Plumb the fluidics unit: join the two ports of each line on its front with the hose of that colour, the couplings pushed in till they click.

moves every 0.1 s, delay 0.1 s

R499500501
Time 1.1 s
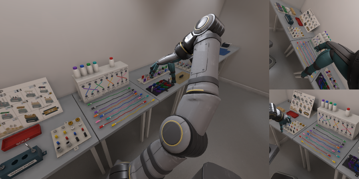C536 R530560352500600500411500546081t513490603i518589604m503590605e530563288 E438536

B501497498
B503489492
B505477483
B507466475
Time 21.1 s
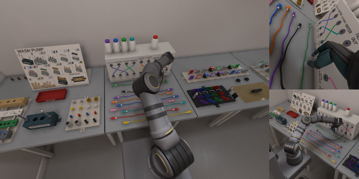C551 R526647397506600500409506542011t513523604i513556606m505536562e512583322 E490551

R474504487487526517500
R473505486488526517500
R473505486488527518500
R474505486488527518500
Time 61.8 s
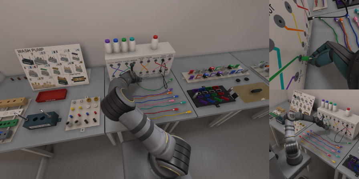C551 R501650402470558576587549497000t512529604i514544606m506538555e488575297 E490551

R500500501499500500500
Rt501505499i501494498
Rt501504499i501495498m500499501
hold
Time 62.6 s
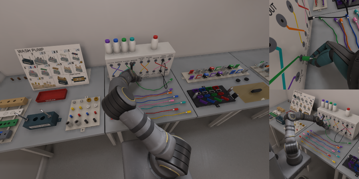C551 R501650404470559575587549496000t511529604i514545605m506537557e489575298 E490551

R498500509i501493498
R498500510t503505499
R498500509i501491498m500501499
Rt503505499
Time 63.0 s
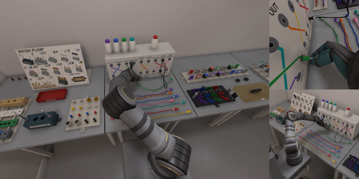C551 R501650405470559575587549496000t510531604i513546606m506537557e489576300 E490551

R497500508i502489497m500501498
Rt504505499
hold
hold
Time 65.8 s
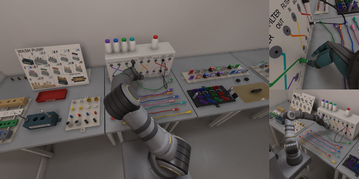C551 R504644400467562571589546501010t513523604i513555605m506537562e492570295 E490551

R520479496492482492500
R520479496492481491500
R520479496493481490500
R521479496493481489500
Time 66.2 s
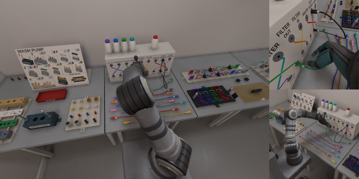C551 R510637398460571557591538517011t513522604i513556605m506537562e502561295 E490551

R520479497493481489500
R521478497493481489500
R520478497493481489500
R521478496494481489500
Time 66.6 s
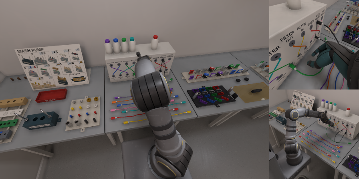C551 R517630396458581542589528535011t513522604i513556605m506537562e511555294 E490551

R521478496494481488500
R521478496495481488500
R521478496495481488500
R520479497495481488500
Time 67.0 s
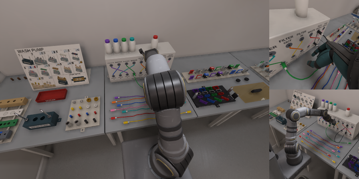C551 R524622394463589527583519553011t513522604i513556605m506537562e518552292 E490551

R522482499496481488500
R523486501496481487500
R526492504497481487500
R527497507497481487500
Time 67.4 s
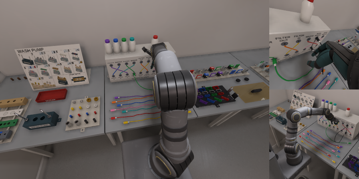C551 R532617394472595515571510570011t513522604i513556605m506537562e523550291 E490551

R529501509497481488500
R530503511497481488500
R531504511498481487500
R531505511498481487500
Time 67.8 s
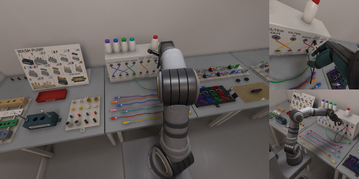C551 R542617396484598506554504584011t513522604i513556605m506537562e526551294 E490551

R531505511499481487500
R531505511499481487500
R532505511499481487500
R532505511499481487500
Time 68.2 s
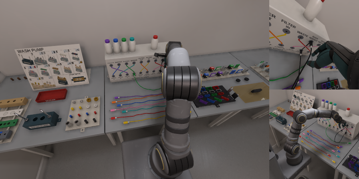C551 R553619400499600503534498594011t513522604i513556605m506537562e530553299 E490551

R531506511499480487500
R529507510500480487500
R525510508500481487500
R520513506500481488500
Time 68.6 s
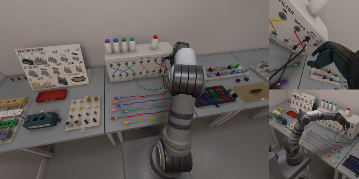C551 R564621404513599503510496599011t513522604i513556605m506537562e536556303 E490551

R512518504500481488500
R506521502500481487500
R501525500501481487500
R499526500501480487500
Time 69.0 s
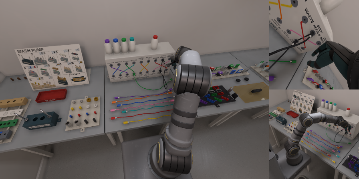C551 R569627405527596508487496599011t513522604i513556605m506537562e541557305 E490551

R499527499501480488500
R500527499502480488500
R499527499502481488500
R499527499503481488500
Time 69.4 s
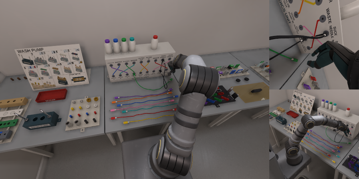C551 R569636405538591517463498593011t513522604i513556605m506537562e546558305 E490551

R499527499503481487500
R500527498503481488500
R500526498504481488500
R500526498505481489500
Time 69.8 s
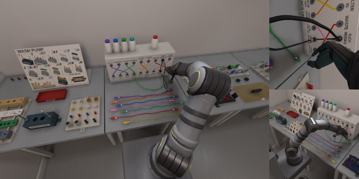C551 R569646405546584530443502582011t513522604i513556605m506537562e555561306 E490551

R500525499505481489500
R500523500505483490500
R501520501504486492500
R501517501503490495500
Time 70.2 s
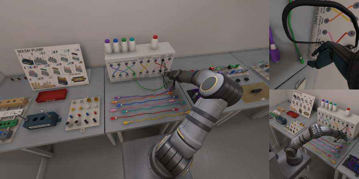C551 R569654405548575545427506568011t513522604i513556605m506537562e567568305 E490551

R502512502502494497500
R503508502
R502505502
R502504501
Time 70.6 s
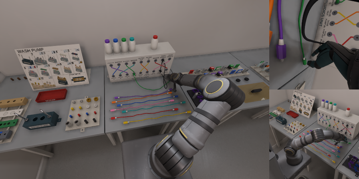C551 R570658406548572550423507563011t513522604i513556605m506537562e573573305 E490551

R501502501
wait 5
R499500500
hold
hold
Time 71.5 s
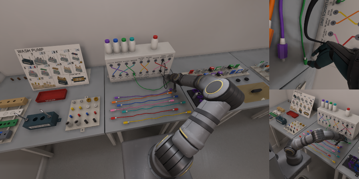C551 R570659406548572550423507563011t513522604i513556605m506537562e574574306 E490551

hold
hold
R501502502
R503506503
R504511505
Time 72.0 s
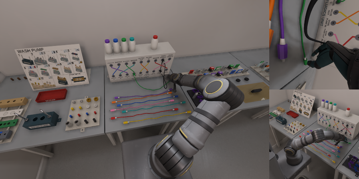C551 R570659407548572550423507563011t513522604i513556605m506537562e574574306 E490551

R505514505
R505514505
R504513503
R502509502
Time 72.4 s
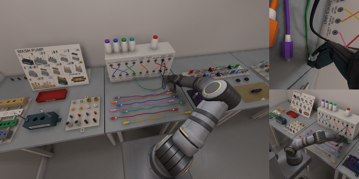C551 R572664408548572550423507563011t513522604i513556605m506537562e575578308 E490551

R501506501
R500503501
hold
hold
Ri500501501
